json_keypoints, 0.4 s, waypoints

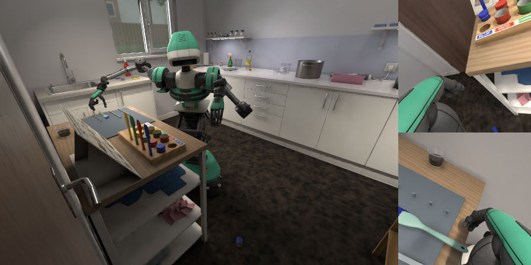R 274 -668 900, 12 20 -97, 86 -51 0, 71, tips 15 6 125, 23 92 125, 6 92 125, -10 41 66, -22 39 59. L 420 267 921, 0 0 -100, -100 0 0, 96, tips 15 12 123, 21 -106 124, 4 -106 125, -13 -107 122, -28 -104 102. Base. Camera 1386 421 1347, -86 -22 -46, -24 97 -3
{"right": {"points": [260.0, -692.0, 1016.6, 234.8, -644.2, 900.1, 313.3, -691.0, 899.8], "thumb": [14.9, 5.5, 124.6], "index": [23.3, 91.7, 125.1], "middle": [6.5, 92.1, 125.4], "ring": [-9.9, 40.7, 66.1], "little": [-21.6, 39.3, 59.4]}, "left": {"points": [420.4, 267.0, 1040.9, 362.1, 266.7, 921.0, 478.1, 266.7, 920.7], "thumb": [15.0, 12.0, 123.1], "index": [21.1, -105.7, 124.2], "middle": [4.0, -106.2, 125.3], "ring": [-12.6, -106.9, 121.5], "little": [-28.2, -104.4, 102.2]}, "base": [0.0, 0.0, 0.000]}

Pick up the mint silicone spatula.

{"right": {"points": [260.6, -692.2, 1012.3, 251.0, -652.0, 895.9, 301.0, -682.3, 896.0], "thumb": [15.1, 21.8, 124.7], "index": [23.2, 71.0, 125.4], "middle": [6.5, 72.2, 125.2], "ring": [-9.9, 40.7, 66.2], "little": [-21.4, 39.5, 59.4]}, "left": {"points": [420.8, 266.9, 1040.9, 362.8, 266.8, 920.9, 478.8, 266.9, 920.8]}, "base": [-0.2, -0.4, 0.000]}
